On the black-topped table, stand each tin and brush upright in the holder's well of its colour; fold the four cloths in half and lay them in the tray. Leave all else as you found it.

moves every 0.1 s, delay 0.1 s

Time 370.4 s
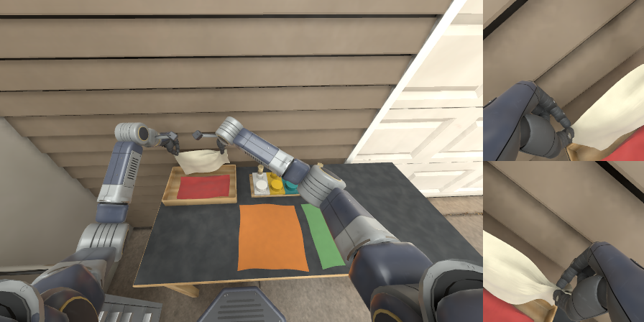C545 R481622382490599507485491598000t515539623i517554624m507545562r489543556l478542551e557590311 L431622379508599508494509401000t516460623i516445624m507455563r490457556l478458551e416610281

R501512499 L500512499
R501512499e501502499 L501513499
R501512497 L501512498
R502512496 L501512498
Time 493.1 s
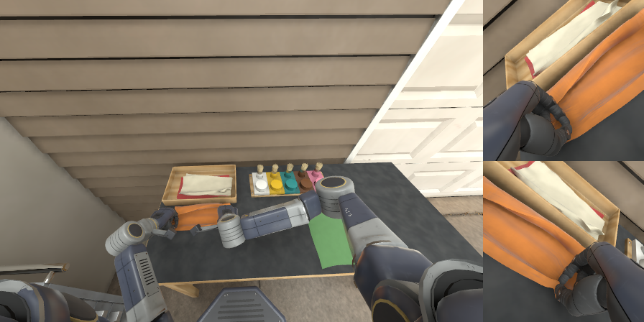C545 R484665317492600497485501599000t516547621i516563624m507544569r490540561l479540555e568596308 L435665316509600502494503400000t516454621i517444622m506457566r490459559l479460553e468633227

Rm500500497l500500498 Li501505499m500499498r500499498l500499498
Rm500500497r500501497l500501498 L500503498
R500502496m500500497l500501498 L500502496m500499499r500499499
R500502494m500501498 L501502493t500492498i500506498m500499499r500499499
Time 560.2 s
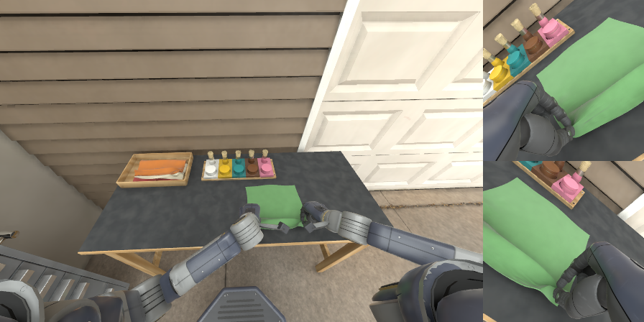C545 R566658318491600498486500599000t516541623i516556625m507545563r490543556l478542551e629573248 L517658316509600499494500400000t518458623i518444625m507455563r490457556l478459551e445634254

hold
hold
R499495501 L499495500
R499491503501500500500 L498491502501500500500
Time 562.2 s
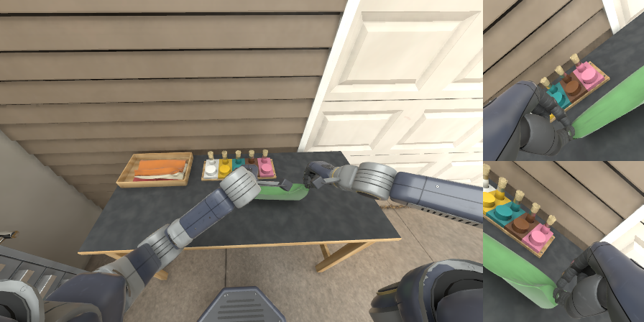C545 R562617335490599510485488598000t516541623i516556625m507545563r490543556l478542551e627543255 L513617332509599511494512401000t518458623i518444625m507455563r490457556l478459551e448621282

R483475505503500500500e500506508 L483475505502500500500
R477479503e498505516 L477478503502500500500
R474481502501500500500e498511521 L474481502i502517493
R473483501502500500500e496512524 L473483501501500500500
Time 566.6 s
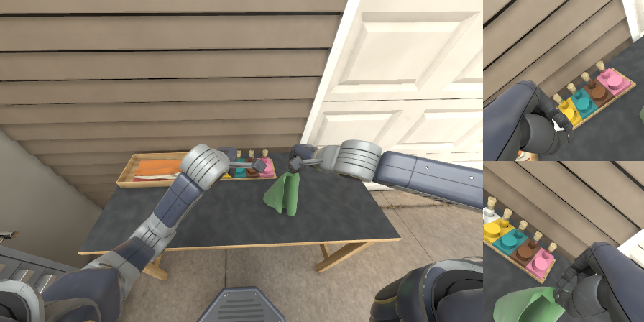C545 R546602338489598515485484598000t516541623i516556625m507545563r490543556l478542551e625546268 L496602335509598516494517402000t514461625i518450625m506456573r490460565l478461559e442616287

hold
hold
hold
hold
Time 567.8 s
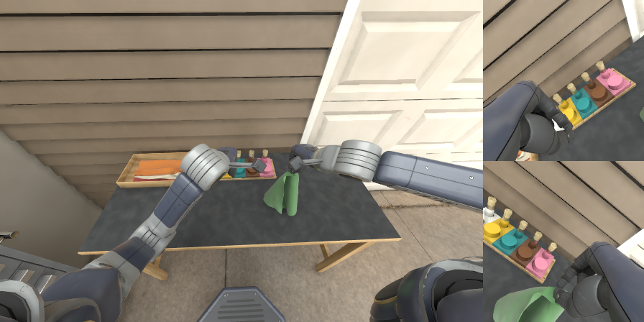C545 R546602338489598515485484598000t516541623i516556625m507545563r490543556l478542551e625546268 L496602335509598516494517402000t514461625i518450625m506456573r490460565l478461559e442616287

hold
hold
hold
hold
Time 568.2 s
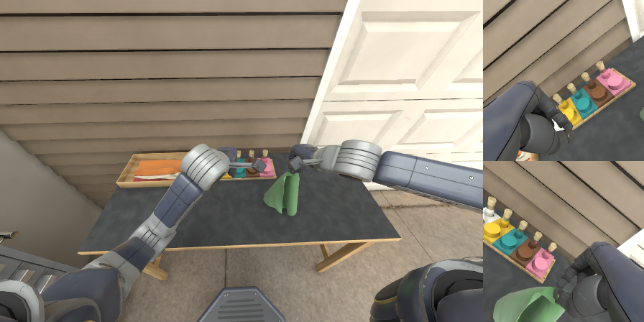C545 R546602338489598515485484598000t516541623i516556625m507545563r490543556l478542551e625546268 L496602335509598516494517402000t514461625i518450625m506456573r490460565l478461559e442616287

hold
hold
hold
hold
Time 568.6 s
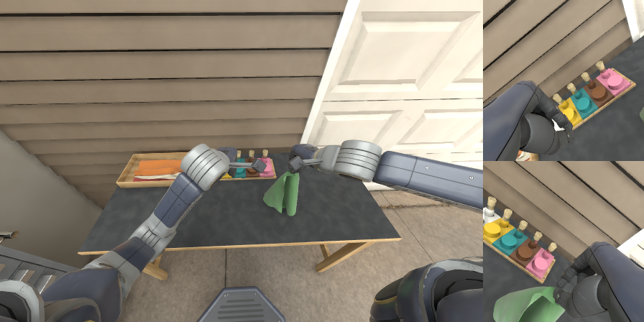C545 R546602338489598515485484598000t516541623i516556625m507545563r490543556l478542551e625546268 L496602335509598516494517402000t514461625i518450625m506456573r490460565l478461559e442616287

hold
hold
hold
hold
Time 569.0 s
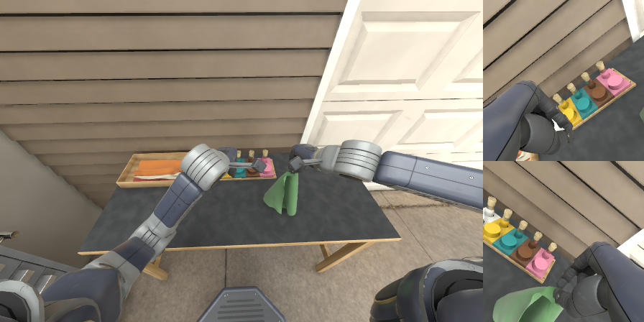C545 R546602338489598515485484598000t516541623i516556625m507545563r490543556l478542551e625546268 L496602335509598516494517402000t514461625i518450625m506456573r490460565l478461559e442616287

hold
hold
Ri503482493
hold
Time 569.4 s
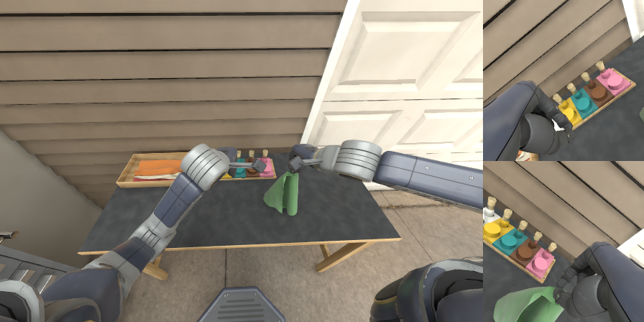C545 R546602338489598515485484598000t516541623i516556625m507545563r490543556l478542551e625546268 L496602335509598516494517402000t514461625i518450625m506456573r490460565l478461559e442616287

hold
hold
Ri503482492 Li500498500
Lt500497498
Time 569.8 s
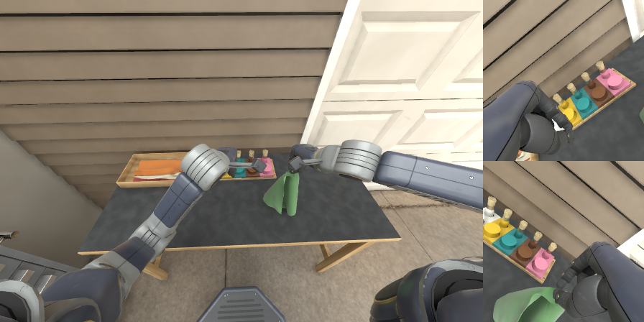C545 R546602338489598515485484598000t516541623i516556625m507545563r490543556l478542551e625546268 L496602335509598516494517402000t514461625i518450625m506456573r490460565l478461559e442616287

hold
hold
Lt500495498i500500499m500500499r500500499l501500499
Lm500500497r500500498l501500498
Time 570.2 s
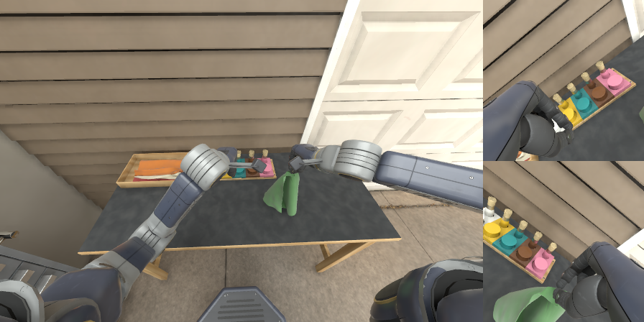C545 R546602338489598515485484598000t516541623i516556625m507545563r490543556l478542551e625546268 L496602335509598516494517402000t514461624i518450625m506456573r490460565l478461559e442616287

Lr500500497
Lm500500497l500500498
Lr500499498l500499498
hold
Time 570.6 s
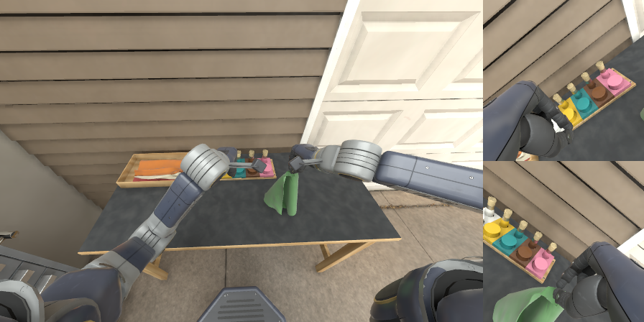C545 R546602338489598515485484598000t516541623i516556625m507545563r490543556l478542551e625546268 L496602335509598516494517402000t514461624i518450625m506456570r490460562l479461556e442616287

Lm500500499
hold
hold
hold
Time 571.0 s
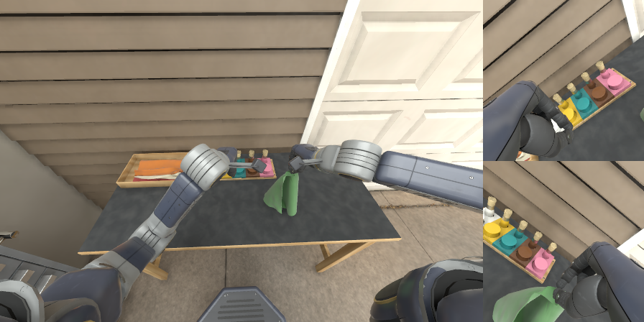C545 R546602338489598515485484598000t516541623i516556625m507545563r490543556l478542551e625546268 L496602335509598516494517402000t514461624i518450625m506456568r490459561l479460555e442616287

hold
Li500499500
hold
hold
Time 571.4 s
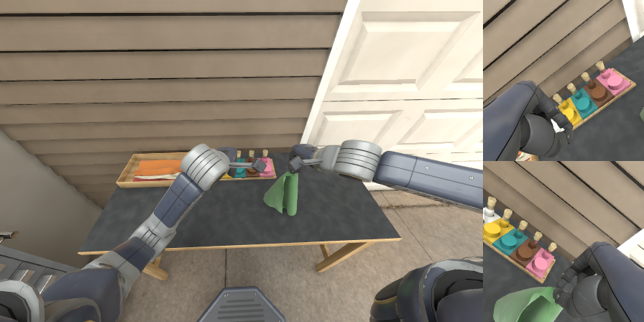C545 R546602338489598515485484598000t516541623i516556625m507545563r490543556l478542551e625546268 L496602335509598516494517402000t514461624i518450625m506456568r490459561l479460555e442616287

hold
hold
Lt500496499
Lt500496498i500498500
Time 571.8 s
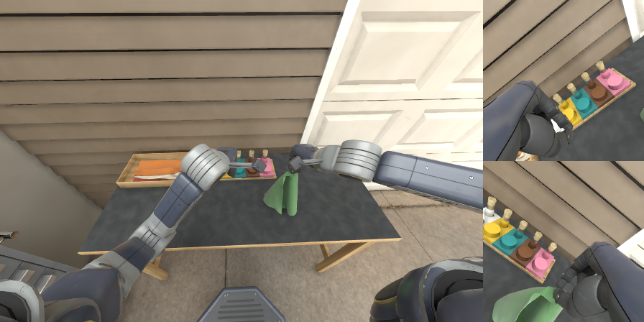C545 R546602338489598515485484598000t516541623i516556625m507545563r490543556l478542551e625546268 L496602335509598516494517402000t514461624i518450625m506456568r490459561l479460555e442616287

hold
hold
hold
hold
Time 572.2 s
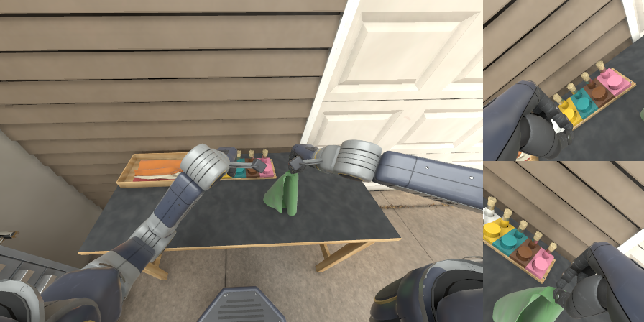C545 R546602338489598515485484598000t516541623i516556625m507545563r490543556l478542551e625546268 L496602335509598516494517402000t514461623i518450625m506456568r490459561l479460555e442616287

Li500498500
hold
hold
hold
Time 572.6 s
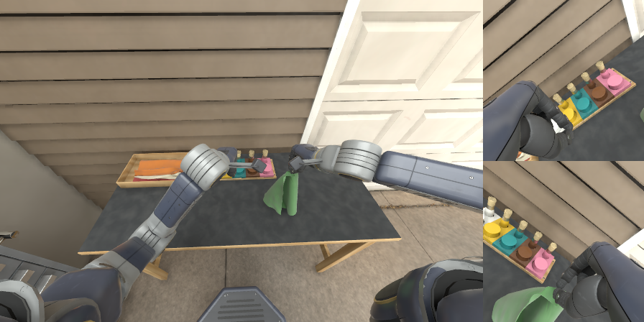C545 R546602338489598515485484598000t516541623i516556625m507545563r490543556l478542551e625546268 L496602335509598516494517402000t514461623i518450625m506456568r490459561l479460555e442616287

Lt500496499
hold
hold
hold
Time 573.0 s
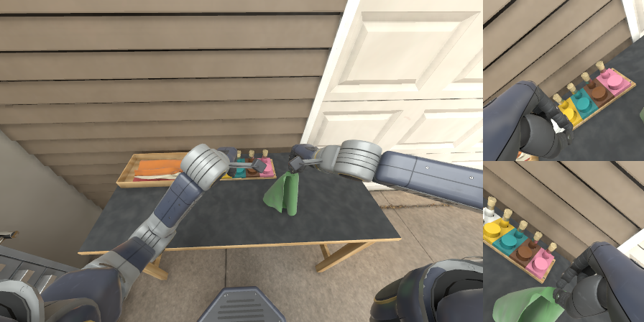C545 R546602338489598515485484598000t516541623i516556625m507545563r490543556l478542551e625546268 L496602335509598516494517402000t514461623i518450625m506456568r490459561l479460555e442616287

hold
hold
hold
hold
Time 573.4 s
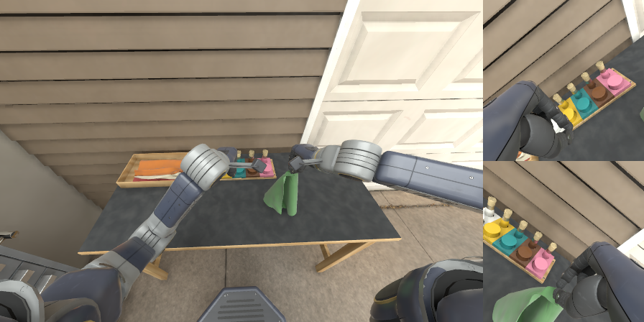C545 R546602338489598515485484598000t516541623i516556625m507545563r490543556l478542551e625546268 L496602335509598516494517402000t514461623i518450625m506456568r490459561l479460555e442616287

hold
hold
hold
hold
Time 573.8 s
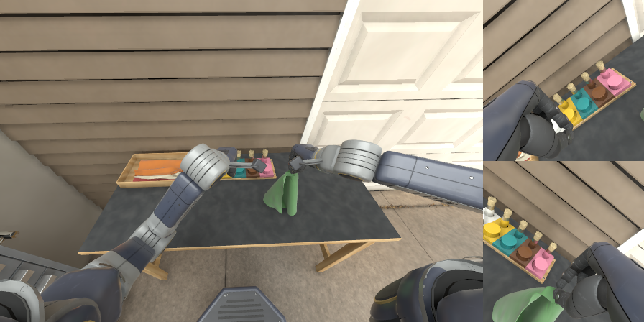C545 R546602338489598515485484598000t516541623i516556625m507545563r490543556l478542551e625546268 L496602335509598516494517402000t514461623i518450625m506456568r490459561l479460555e442616287

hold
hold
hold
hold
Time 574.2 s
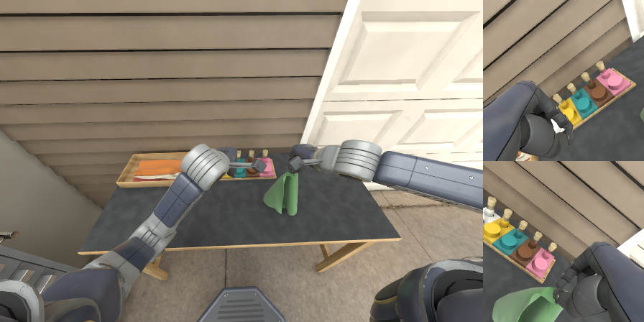C545 R546602338489598515485484598000t516541623i516556625m507545563r490543556l478542551e625546268 L496602335509598516494517402000t514461623i518450625m506456568r490459561l479460555e442616287

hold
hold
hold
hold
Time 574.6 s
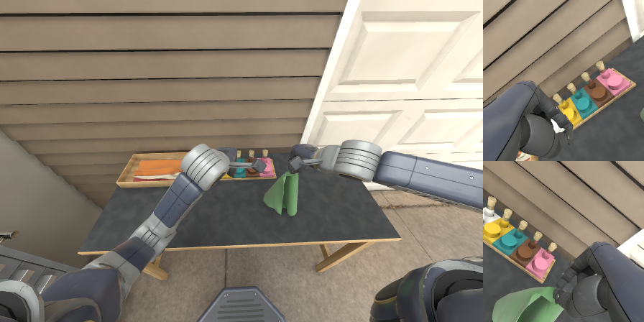C545 R546602338489598515485484598000t516541623i516556625m507545563r490543556l478542551e625546268 L496602335509598516494517402000t514461623i518450625m506456568r490459561l479460555e442616287

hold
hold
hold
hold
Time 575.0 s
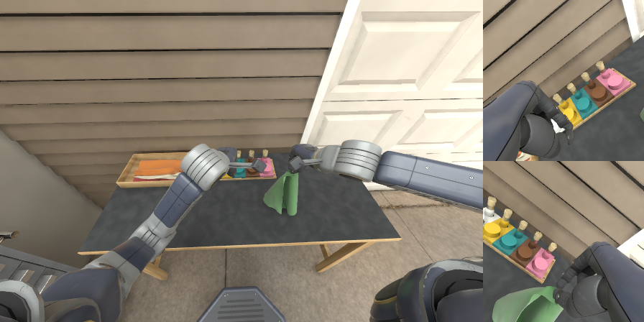C545 R546602338489598515485484598000t516541623i516556625m507545563r490543556l478542551e625546268 L496602335509598516494517402000t514461623i518450625m506456568r490459561l479460555e442616287

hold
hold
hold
R498499499500501500500 L498501498500499499500t500499499i501495501
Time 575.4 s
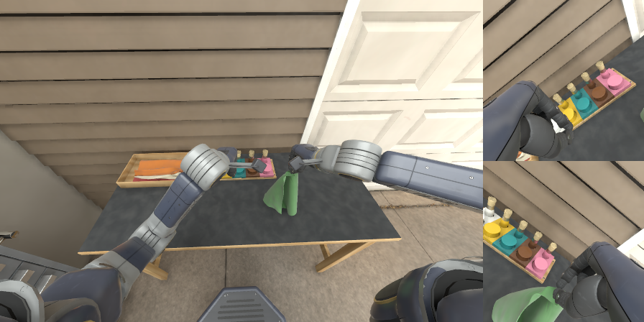C545 R546602338489598515485484598000t516541623i516556625m507545563r490543556l478542551e625546268 L496602335509598516494517402000t514461623i518450625m506456568r490459561l479460555e442616287

R498498499500503500500 L498503497500497497500t500513501i499482503m500500502r500500502l500500501
R497498499500504500500 L498504496500496496500t500530501i498465502m500500505r500502503l500502503
R497498499500504500500 L498506495500495496500t500534501i497464501m500500506r500501505
R497498499500504500500 L497508495500494495500t500523500i498474499m500500504r500501503l500501503
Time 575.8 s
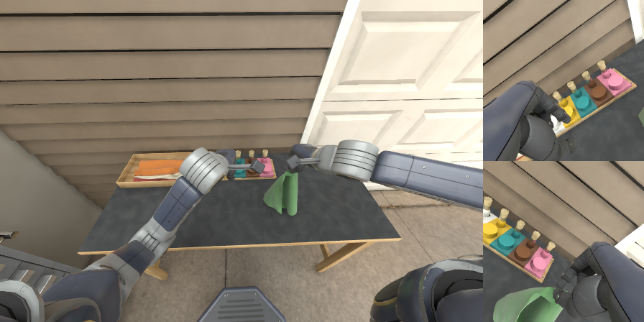C545 R545602338490598515490484598000t516541623i516556625m507545563r490543556l478542551e624546270 L496604334513598517501517401031t514486625i516424629m506457573r491460564l479461558e442619284

R497497499500505500500e497507510 L497508495500493494500i499484497
R497497500500506500500e497511512 L497509494500492493500t500502499i499490497
R496497500500507500500 L497511493500491492500t500499500i499493498
R496497499500508500500e493503515 L497513492500490492500t501499500
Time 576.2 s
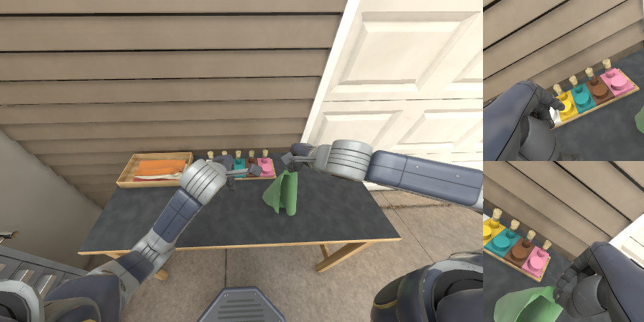C545 R544601338491598516498484599000t516541623i516556625m507545563r490543556l478542551e623548273 L495608332520596518512516402047t514495624i515410628m506457574r491460566l478461559e442623279

R494497499500508500500 L497514491500489491500t501499500i500503498
R494497499500508500500 L498515490500488490500i500504499
R495498500500509500500 L500515491500487490500t500499500
R494498500500510500500 L503514491501487490500i500501500
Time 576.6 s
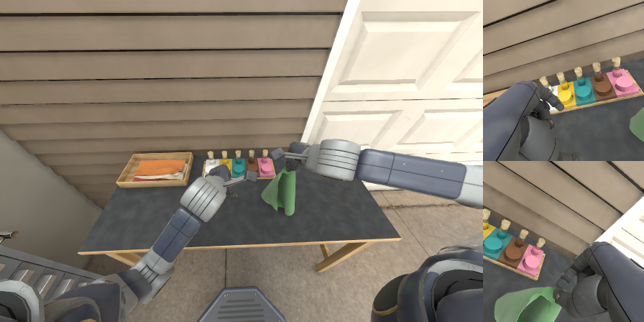C545 R542600338492598517510484598000t516541623i516556625m507545563r490543556l478542551e620549280 L495614329530593522531513406045t515494624i515412626m506457574r491460566l478461559e443629268

R494498500500511500500 L505512492503488490500t500499500i500501500
R493498500500512500500 L507510493504488491500
R493499499499511499500 L509510493505487491500
R493499499499511499500e482493520 L511510492505487491500
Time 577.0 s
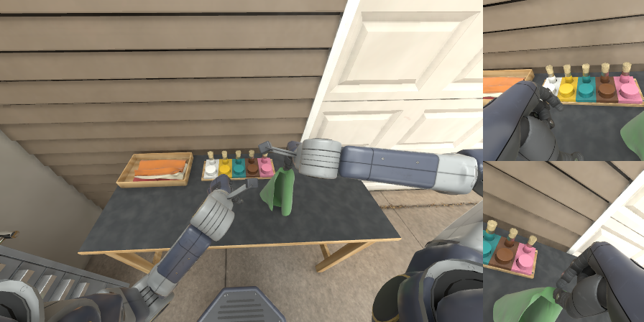C545 R540599339495598517526485595000t516541623i516556625m507545563r490543556l478542551e613547288 L498619327538586533550511414043t515493624i515413626m506457574r491460566l478461559e445633256

R493499500500511500500e482493518 L512509492505487491500
R493499500500509500500e483493515 L512509493505487491500
R494499500499509500500t502516494e483491513 L512509494504487492500
R495499499500508500500e485493511 L512509494504488492500
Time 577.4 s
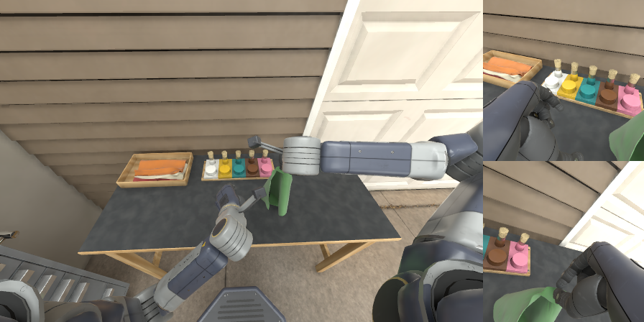C545 R537599339498599517540485590000t515541623i516556625m507545563r490543556l478542551e606545296 L504623324541578547567509427043t515493624i515413626m506457574r491460566l478461559e447635250

R495498499500508500500 L511508494504489492500
R495499499500507500500 L510507494503490493500
R496499499500506500500 L509506495503491494500
R496499499500505500500 L507506496503492495500
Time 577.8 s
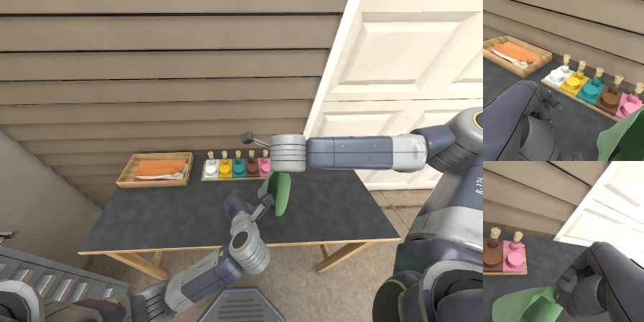C545 R536599339500599517551486585000t515541623i516556625m507545563r490543556l478542551e600543301 L509627323540571558579505439043t515493624i515413626m506457574r491460566l478461559e449634251

R496499499500505500500 L506505496503493495500
R497499499500504500500 L506503496502494496500
R498499499499503500500 L505503497501495497500
R498499499500503500500 L503502498501497498500
